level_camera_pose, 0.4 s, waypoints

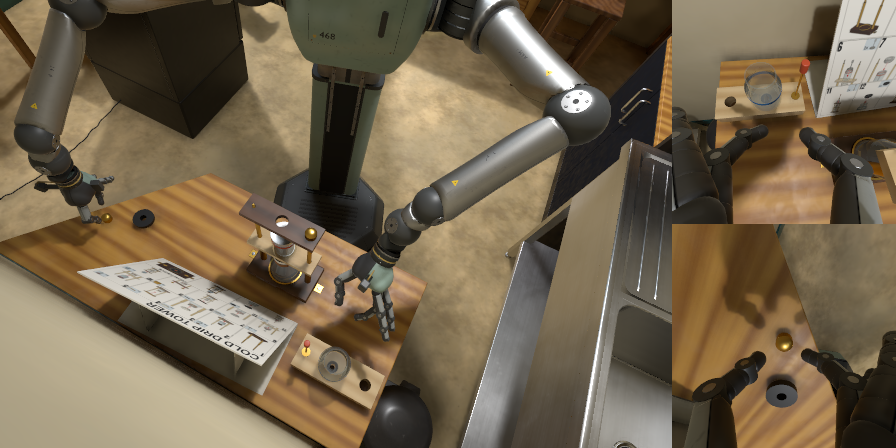R -572 981 521, 0 100 0, -13 0 99, 40, tips 0 -30 145, 23 103 129, 0 28 147, -23 98 133. L 109 864 232, -39 76 -52, -80 1 60, 35, tips 0 27 144, 23 -102 129, 0 -26 147, -23 -102 129. Base. Camera 1039, 8 89 46, 100 -9 0
R357745380500600500487500599040t500500500i500500500m500500500r500500500 L527716308461576448420501560035t500500500i500500500m500500500r500500500 B500500500

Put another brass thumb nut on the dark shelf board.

R357755380500600500487500599040r500506494 L527716308461576448420501560036t500501500m500500499r500500501
